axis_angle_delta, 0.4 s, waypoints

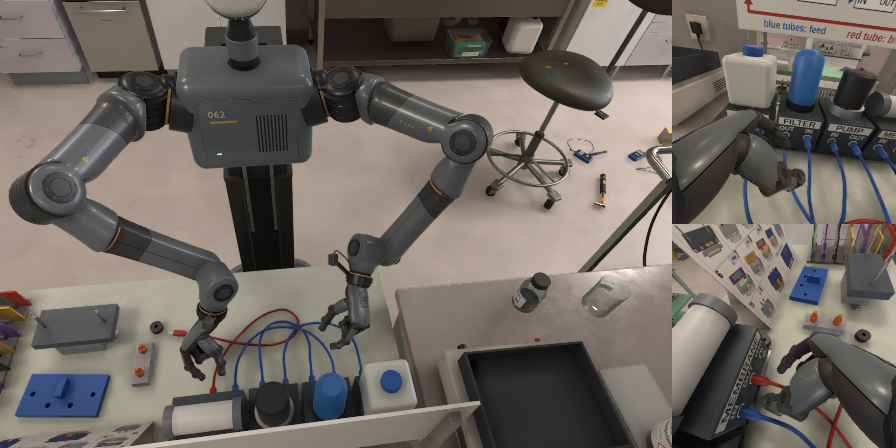R 527 -133 934, 56 31 -77, -7 -91 -42, 19, tips 26 20 124, 26 72 125, 6 40 65, -13 38 59. L 487 151 955, 24 -63 -74, -93 -36 0, 19, tips 26 -20 124, 26 -72 125, 6 -40 65, -13 -38 59. Base. Camera 918 36 1937, -61 14 -78, 15 99 6

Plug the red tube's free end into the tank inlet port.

right position: -2.0 -3.1 4.8; rotation: -0.31 -0.19 0.93 25.0; gripper: 2.0; thumb: 0.1 0.0 0.0; index: 0.0 0.0 0.0; middle: 0.0 0.0 0.0; ring: 0.0 0.0 0.0
left position: -4.4 -14.1 0.8; rotation: -0.02 0.01 -1.00 12.3; gripper: 1.9; thumb: 0.0 0.0 0.0; index: 0.0 -0.1 0.0; middle: 0.0 0.0 0.0; ring: 0.0 0.0 0.1
base: 0.0 0.0 0.0
